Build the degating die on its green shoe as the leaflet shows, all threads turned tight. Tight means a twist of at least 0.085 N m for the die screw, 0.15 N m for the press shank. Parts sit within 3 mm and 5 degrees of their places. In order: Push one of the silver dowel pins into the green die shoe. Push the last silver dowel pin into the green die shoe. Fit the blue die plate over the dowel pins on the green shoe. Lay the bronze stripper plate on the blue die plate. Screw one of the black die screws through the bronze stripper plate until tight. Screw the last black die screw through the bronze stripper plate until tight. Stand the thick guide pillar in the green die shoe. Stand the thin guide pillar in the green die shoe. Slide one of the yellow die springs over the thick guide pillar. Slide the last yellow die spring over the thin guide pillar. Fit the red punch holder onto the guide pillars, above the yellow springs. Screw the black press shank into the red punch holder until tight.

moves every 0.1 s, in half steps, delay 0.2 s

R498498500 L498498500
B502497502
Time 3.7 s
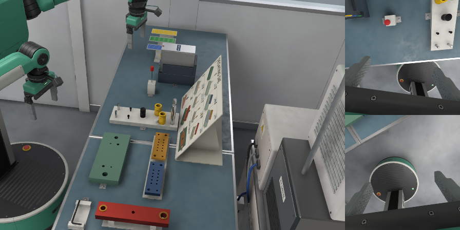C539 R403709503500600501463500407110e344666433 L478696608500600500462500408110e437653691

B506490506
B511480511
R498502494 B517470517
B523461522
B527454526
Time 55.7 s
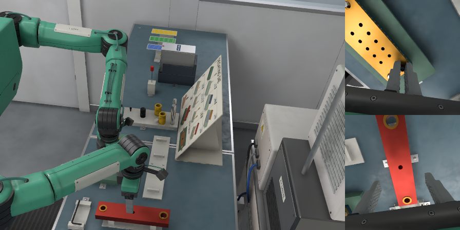C539 R486736429499600500489500401078e412671374 L462755483499600502556502417009e458680573

L500502502500614500500
L500502502500618502500e500492498
L500502502502620502500
L500502502502620500500e500494496
L500502502502618500500
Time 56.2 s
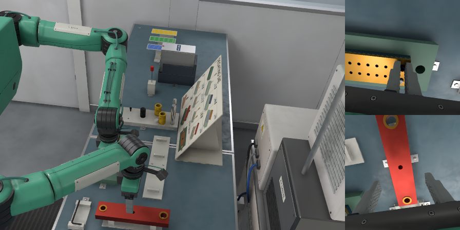C539 R486736429499600500489500401078e412671374 L462755483501600501471501404009e458678573

L500502502502618500500e502492498
L500502502500620500500
L500502502500620500500e500498500
L500502502502620500500
L500502502502620500500e500494498
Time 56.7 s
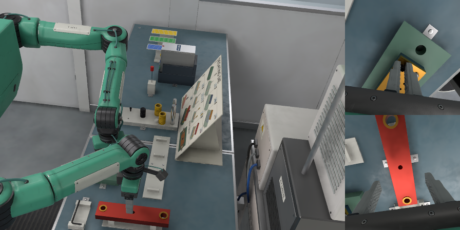C539 R486736429499600500489500401078e412673374 L462755483502600499402501481009e458676574

L500502500502618500500
L500502500502618502500e500498498
L500502502500620502500
L500502502500620500500e500498498
L500502502500620500500
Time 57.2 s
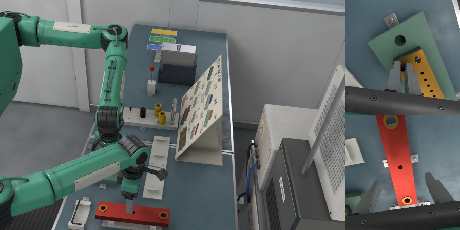C539 R486736429499600500489500401078e412671374 L462755483500600499446501584009e458674574

L498502502500618500500e500500496
L498502502500618500500
L498502502500618502500e500502496
L498502502502620502500
L498502502502616500500e500502492
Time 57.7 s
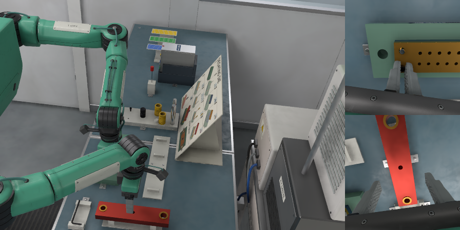C539 R486736429499600500489500401078e412672374 L462755483499600499540502592009e458673573

L498502502500596500500
L498502502500568502500e500502496
L498502502500538502500
hold
hold
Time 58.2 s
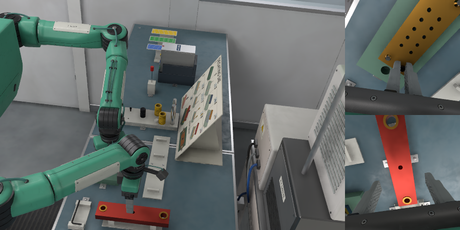C539 R486736429499600500489500401078e412672374 L462755483498600500595502532009e458673572

hold
L498498502
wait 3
L498498502500500500510
L498498502500500500509
hold
hold
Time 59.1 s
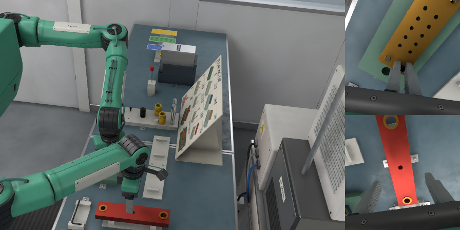C539 R486736429499600500489500401078e412672374 L462755483498600501596502530017e458673572

L500500502498482498500
L500500502498436496500
L500500502500398496500e500500496
L498500502500380496500
L498500502500378498500
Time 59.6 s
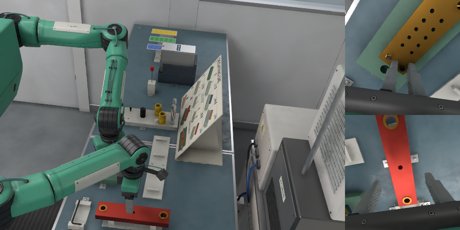C539 R486736429499600500489500401078e412672374 L462755483499600500582501557018e458673573

L498500502498380498500e500506500
L500500502498380498500
L500500502500378498500
L498498502500378498500e500504496
L500498502500376498500
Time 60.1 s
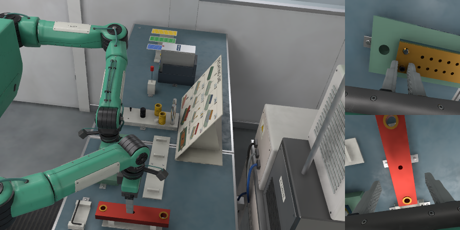C539 R486736429499600500489500401078e412672374 L462755483500600500485500599017e458674573

L500498502498378498500e500502500
L498498502498380498500
L498498502498380498500
L498498502498378500500e500504500
L498496502498378500500
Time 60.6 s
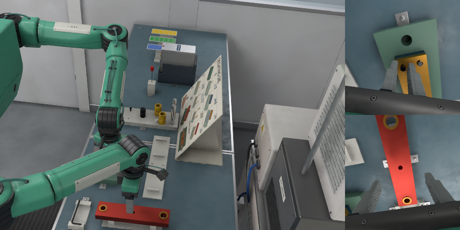C539 R486736429499600500489500401078e412672374 L462755483500600500404500529018e458675573

L498496502500378500500
L496498502500380498500
L498498502498378498500e500504500
L498498502498378498500
L498496502498378500500
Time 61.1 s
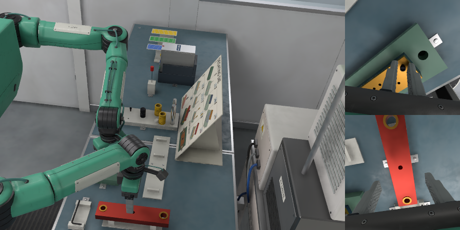C539 R486736429499600500489500401078e412672374 L462755483500600500432500426018e458676573

L498498502498380500500e500506500
L500498502498378498500
L498496502500378498500
L496496502500378500500e498512500
L498498502498386498500
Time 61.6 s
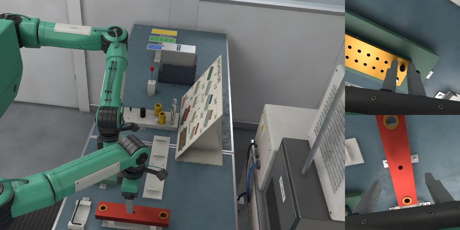C539 R486736429499600500489500401078e412672374 L462755483500600500537500407018e458677574

L498500502498406498500e500504500
L498500502498432500483
L500496502500466500500
hold
hold
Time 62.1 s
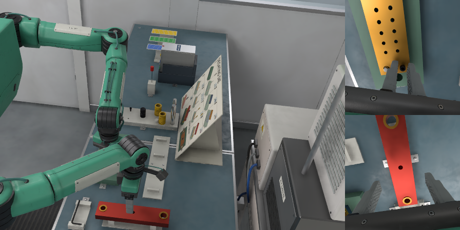C539 R486736429499600500489500401078e412672374 L462755483500600500593500463009e458678574

L498496502500520500500
L498496502500566500500
L498496502500604500500e500496498
L498496502500618500500
L500496502500620500500e500492498
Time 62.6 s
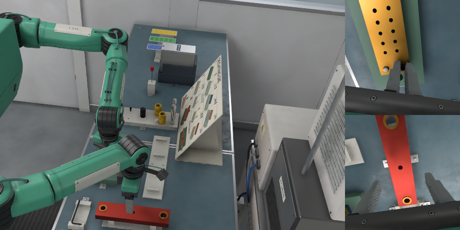C539 R486736429499600500489500401078e412672374 L462755483500600500579500439009e458678574

L500496502502622502500
L500496502502620502500e500494494
L500496502502620500500
L500496502500620500500e500494496
L500496502500622500500
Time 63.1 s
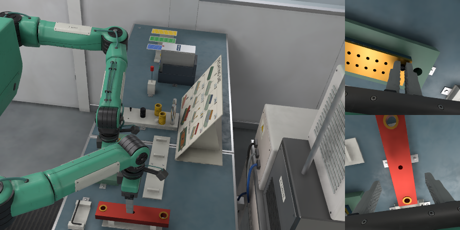C539 R486736429499600500489500401078e412671374 L462755483499600500491500400009e458677574

L500496502502622500500e502494494
L500496502502622500500
L500496502502620500500e500496496
L500496502500620500500
L498496502500622500500e500494496
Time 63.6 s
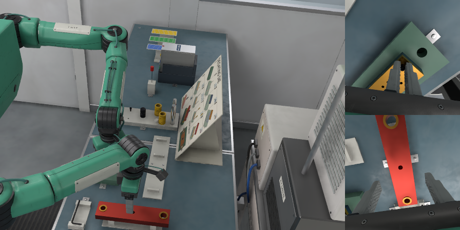C539 R486736429499600500489500401078e412672374 L462755483500600500403500475009e458675573

L500496502500622500500
L500496502502622502500e500494496
L500496502502622502500
L500496502500622500500e500496496
L500496502500622500500
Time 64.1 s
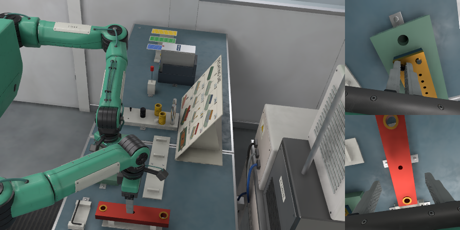C539 R486736429499600500489500401078e412672374 L462755483499600500436499576009e458674573

L500496502500620500500e500496498
L500496502500620500500
L500496502502622500500
L500496502502622500500e500500496
L500496502500614500500
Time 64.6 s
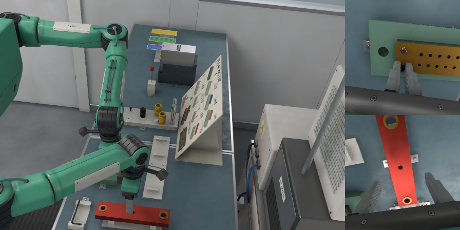C539 R486736429499600500489500401078e412672374 L462755483500600500531500595009e458673573

L500496502500592500500e500498498
L500496502500564500500
L500496502500532500500
L500496502500510500500
hold
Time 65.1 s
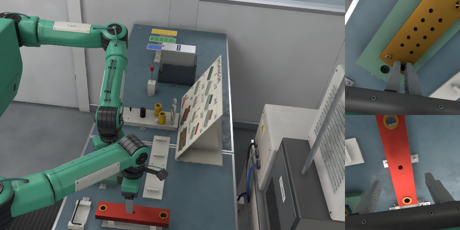C539 R486736429499600500489500401078e412672374 L462755483500600500594500534009e458673573

hold
L500496502500498500510
L500496502500498500509
hold
hold
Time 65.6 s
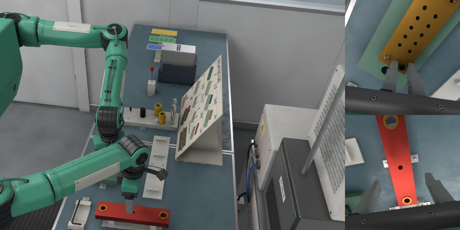C539 R486736429499600500489500401078e412672374 L462755483500600500595500530019e458673573

L496500502500480500500
L496500502500436498500e500498498
L498498502498396498500
L498498502498380498500
L498498504498378500500e500504500
